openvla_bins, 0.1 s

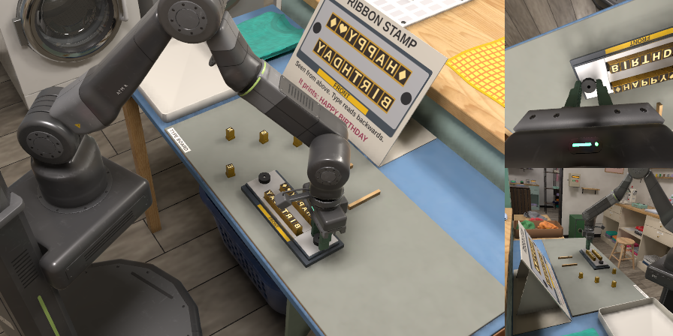R 141 145 1268, 1 69 72, -34 -68 65, 27. Base. Camera 1072, -1 -69 -72

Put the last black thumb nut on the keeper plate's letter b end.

128 128 128 128 157 158 0 128 128 128
